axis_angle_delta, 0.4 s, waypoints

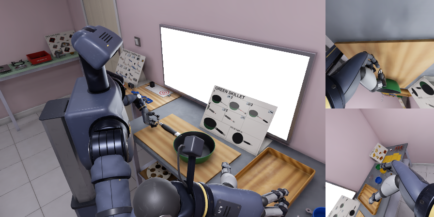R 370 -467 571, 64 67 -38, 68 -72 -12, 96, tips 15 -12 123, 21 106 124, 4 106 125, -13 107 122, -28 104 102. L 308 503 65, 79 -57 -20, 37 20 91, 9, tips 17 -30 106, 18 -64 108, 6 -43 74, -10 -41 66, -22 -39 60. Camera 157 -747 949, 12 84 -53, 98 -19 -7

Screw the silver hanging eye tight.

right position: 0.1 0.0 0.0; rotation: -0.05 0.48 -0.87 0.1
left position: 0.5 -0.5 -0.3; rotation: -0.26 0.93 0.26 35.7; gripper: 0.9; thumb: 0.0 0.0 0.0; index: 0.0 0.0 -0.1; middle: 0.0 0.0 0.0; ring: 0.0 0.0 0.0; little: 0.0 0.0 0.0
